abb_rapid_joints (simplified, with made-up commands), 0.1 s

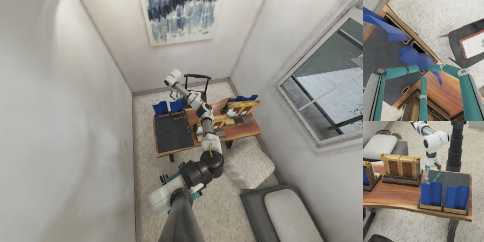R joints 66 35 -52 65 61 -101 116, 696 -371 1037, 0 0 -100, -9 -100 0, 25, tips 0 -19 199, 17 10 199, -16 10 200. Torso joints 509. Base. Camera 32 -41 2014, 39 -22 -89, -50 -86 0
MoveAbsJ [65.6,34.7,-52.2,64.6,61.3,-100.9,115.5], v10, fine, tool0;
g_MoveTo 25.5;
Set_thumb [0.0,-19.2,199.3];
Set_index [16.6,9.7,199.5];
Set_middle [-16.5,9.7,199.6];
Set_torso [509.2];
Set_base [0.0,0.0,0.0];

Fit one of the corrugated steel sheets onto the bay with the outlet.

MoveAbsJ [65.3,34.4,-52.3,64.1,61.1,-100.3,115.4], v20, fine, tool0;
g_MoveTo 26.1;
Set_thumb [0.0,-19.4,199.3];
Set_index [16.8,9.9,199.6];
Set_middle [-16.8,9.9,199.7];
Set_base [0.1,0.2,0.0];
